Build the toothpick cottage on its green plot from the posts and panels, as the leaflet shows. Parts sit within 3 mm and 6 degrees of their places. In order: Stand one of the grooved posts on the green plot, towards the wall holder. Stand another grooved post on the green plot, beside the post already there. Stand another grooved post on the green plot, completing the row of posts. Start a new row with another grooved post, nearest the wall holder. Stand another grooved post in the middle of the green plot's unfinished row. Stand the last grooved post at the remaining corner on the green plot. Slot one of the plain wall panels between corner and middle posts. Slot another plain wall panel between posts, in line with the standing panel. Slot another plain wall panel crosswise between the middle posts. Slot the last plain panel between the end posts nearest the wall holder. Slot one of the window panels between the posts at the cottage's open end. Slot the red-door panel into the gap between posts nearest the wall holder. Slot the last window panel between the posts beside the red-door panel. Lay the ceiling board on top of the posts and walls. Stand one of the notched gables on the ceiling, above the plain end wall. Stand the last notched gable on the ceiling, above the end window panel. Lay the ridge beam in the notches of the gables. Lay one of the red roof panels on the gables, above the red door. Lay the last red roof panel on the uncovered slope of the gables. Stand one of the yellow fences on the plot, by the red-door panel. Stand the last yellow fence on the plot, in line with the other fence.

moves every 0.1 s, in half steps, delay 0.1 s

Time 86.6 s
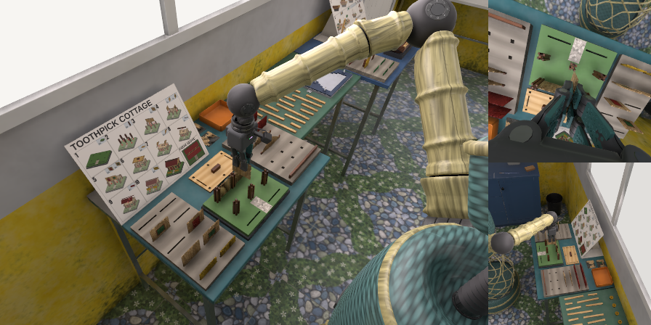C546 R501680421499600500442499418003e611579445

R502512501
R500506500502500501500
R498504499
hold
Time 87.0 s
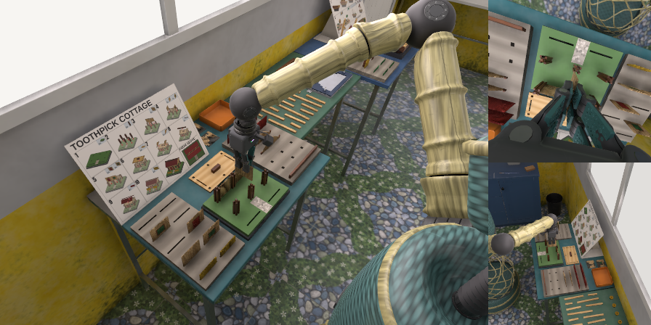C546 R503683423500600501441500419003e611579446

hold
hold
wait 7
R496502494497500501500
R494504490
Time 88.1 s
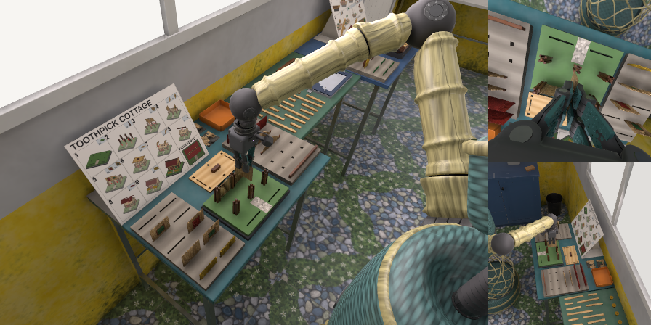C546 R502684423499600501441500419003e611579446

R495508496
R499510497
R500512500
R500514500
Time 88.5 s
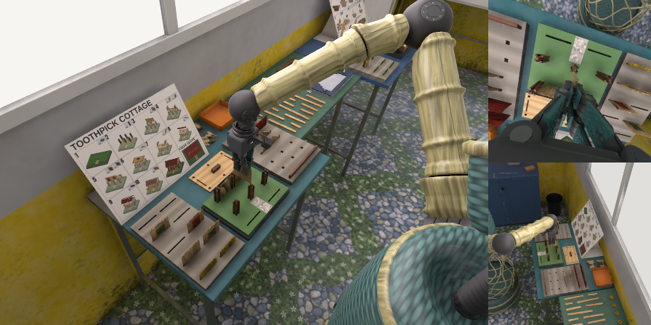C546 R502685421499600499441499419003e610580446

R498512499
R499510497
R501512498
R500518500
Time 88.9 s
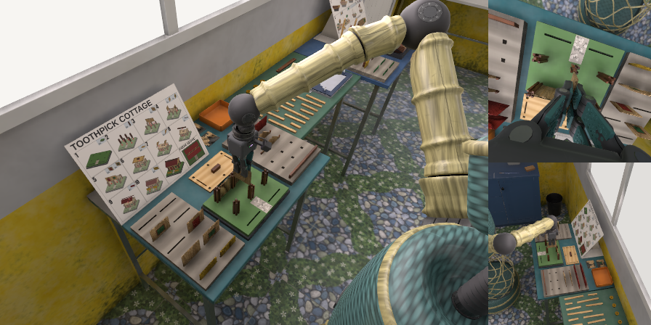C546 R502688421499600499441499419003e609581446

R500528500e491514509
R500536500e488516510
R500540500e485514508
R499538497e486514506
